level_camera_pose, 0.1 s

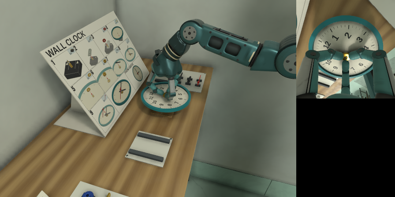R 54 444 636, 0 100 0, 97 0 -24, 15, tips 0 -15 136, 15 9 136, -13 8 137. Base. Camera 1354, -1 58 81, 100 2 0
R514611409500600500597500476015t500500500i500500500m500500500 B500500500

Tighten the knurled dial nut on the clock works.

R514612409500600499596500472000t500512491i482490485m519490484
